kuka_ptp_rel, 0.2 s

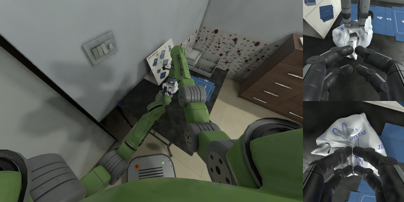R joints 4 36 48 17 43 -124 67, 658 -238 823, 0 0 -100, 89 -46 0, 0, tips 18 -8 149, 18 6 147, -18 7 148, -18 -8 149. L joints -44 -23 63 67 0 -59 124, 537 -169 840, 74 -42 -52, -49 -87 0, 1, tips 18 9 146, 18 -8 146, -18 -9 145, -18 11 146. Torso joints 591. Base. Head -7 56. Camera 104 -9 1425, 55 -7 -83, -12 -99 0

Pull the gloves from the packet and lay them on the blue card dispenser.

R: PTP_REL {A1 -0.01, A2 -0.06, A3 0.07, A4 0.01, A5 0.01, A6 -0.03, A7 0.03}
L: PTP_REL {A1 -0.21, A2 1.56, A3 -1.71, A4 -1.26, A5 -2.03, A6 2.34, A7 0.75}
L: GRIP(37.4)
L: SET_thumb({thumb_x 0.0, thumb_y 11.6, thumb_z 0.7})
L: SET_index({index_x 0.0, index_y -12.1, index_z 0.7})
L: SET_middle({middle_x 0.0, middle_y -9.5, middle_z 0.5})
L: SET_ring({ring_x 0.0, ring_y 9.0, ring_z 0.9})
